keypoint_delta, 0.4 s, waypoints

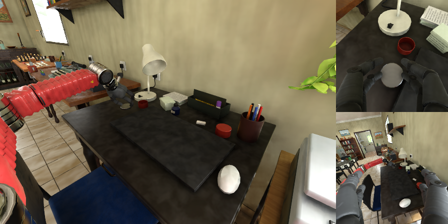R 261 -27 131, -62 17 77, 79 15 60, 126, tips 18 -74 147, 18 74 147, -18 74 147, -18 -74 147. L -225 320 735, 17 77 61, 96 0 -27, 38, tips 18 27 147, 18 -27 147, -18 -30 148, -18 31 148. Camera 1157, 0 47 89, 100 0 0

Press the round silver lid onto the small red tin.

R500500500 L539498517518500489513500504t500500500i500500500m500510497r500489498
